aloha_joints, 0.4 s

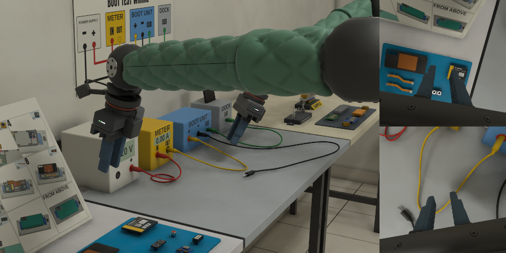R joints 98 56 -115 109 -108 49 -144, 811 -288 835, 40 18 -90, 41 -91 0, 26. L joints 98 38 -106 78 -88 67 -157, 989 254 929, 25 -7 -97, -30 -95 0, 26. Torso joints 609. Base. Camera 587 1404 1349, 19 -94 -27, -98 -20 1
[1.714, 0.663, -1.846, 1.358, -1.527, 1.165, -2.747, 0.24, 1.708, 0.986, -1.999, 1.905, -1.891, 0.855, -2.512, 0.24, 0.609, 0.000, 0.000, 0.000]

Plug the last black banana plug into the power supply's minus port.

[1.718, 0.662, -1.855, 1.358, -1.523, 1.159, -2.747, 0.24, 1.691, 0.958, -2.013, 1.998, -1.841, 0.780, -2.761, 0.24, 0.610, 0.000, 0.000, 0.000]
